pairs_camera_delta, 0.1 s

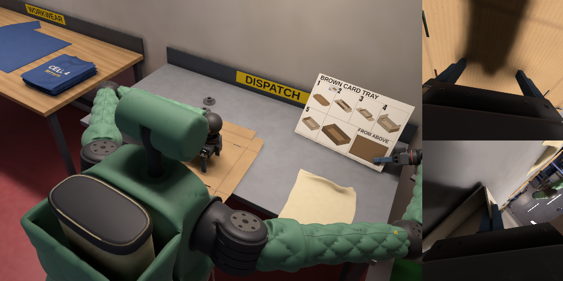R 713 84 1464, -82 11 56, -56 6 -83, 3. L -1 90 1482, -1 76 65, 49 -56 66, 110. Base. Camera 1054, 2 -76 -65

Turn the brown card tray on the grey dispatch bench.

R: position x=+0 y=+1 z=+0 rotation rx=+0.7 ry=-0.2 rz=+0.3 grip=-3 | L: position x=-10 y=+5 z=+0 rotation rx=+0.1 ry=+1.7 rz=+1.9 grip=+1 | base forward=+0 left=+0 turn_left=+0.0
